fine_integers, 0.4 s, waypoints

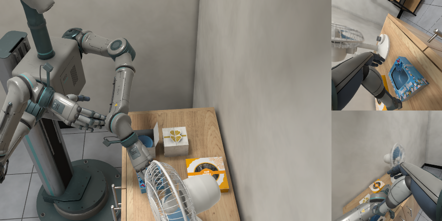R 369 -283 367, 55 60 -58, 74 -67 2, 93, tips 15 -10 122, 21 103 119, 4 105 123, -13 105 119, -28 101 98. L 539 -278 72, 44 24 -86, -46 89 1, 93, tips 15 18 118, 21 -112 115, 4 -113 118, -13 -114 115, -28 -109 93. Camera 785 -1016 1198, -17 67 -72, 97 23 -1
36921,-28346,36679,-22907,-10317,-11952,9310,1485,-973,12204,2127,10339,11906,394,10507,12291,-1255,10537,11946,-2837,10150,9842,53920,-27796,7223,-6252,25482,1782,9310,1475,1779,11775,2143,-11165,11466,395,-11302,11822,-1299,-11356,11496,-2794,-10904,9310

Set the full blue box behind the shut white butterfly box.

36922,-28320,36685,-22905,-10323,-11962,9310,1481,-970,12205,2128,10337,11907,393,10506,12291,-1256,10535,11947,-2838,10148,9843,53967,-27720,5850,-6246,25485,1769,9310,1475,2329,11525,2143,-11715,11016,395,-11902,11372,-1299,-11906,11046,-2844,-11404,8860
